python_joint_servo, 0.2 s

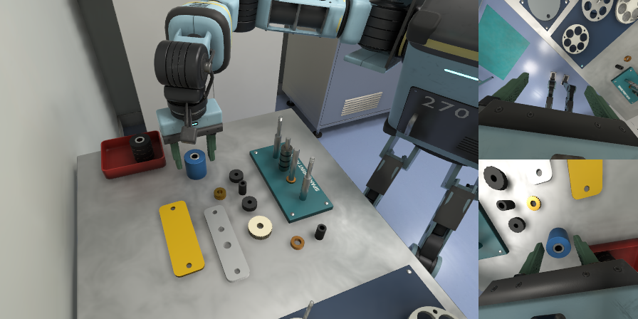R joints 131 60 -99 89 -85 91 -31, 546 -405 46, 0 0 -100, 87 -50 0, 58. L joints 151 30 -95 95 -62 98 -114, 483 130 216, 0 0 -100, 0 -100 0, 110. Torso joints 362. Base. Camera 837 -53 491, -55 -44 -71, -63 77 1
right.servo_j([2.294, 1.046, -1.722, 1.552, -1.477, 1.591, -0.548])
right.gripper.move(0.058)
left.servo_j([2.639, 0.527, -1.658, 1.655, -1.090, 1.717, -1.998])
left.gripper.move(0.110)
torso.move(0.362)
base.move(0.000, 0.000, 0.000)

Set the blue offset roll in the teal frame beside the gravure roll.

right.servo_j([2.284, 1.051, -1.724, 1.558, -1.482, 1.581, -0.546])
